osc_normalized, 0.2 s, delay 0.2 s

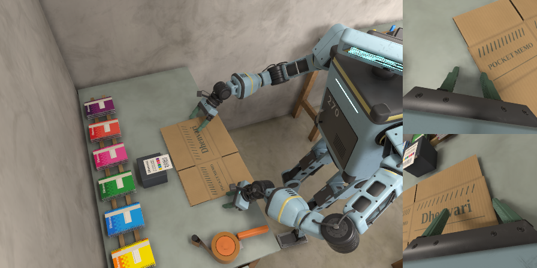R 599 -302 39, 66 29 -70, 21 -96 -21, 100. L 530 127 17, 51 -26 -82, -45 -89 0, 50. Base. Camera 770 656 1211, -13 -60 -79, -99 17 3

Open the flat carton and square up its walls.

[0.002, -0.015, 0.141, 0.000, 0.000, 0.000, -0.82, -0.003, 0.030, 0.131, 0.000, 0.000, 0.000, 0.09, 0.000, 0.000, 0.000]
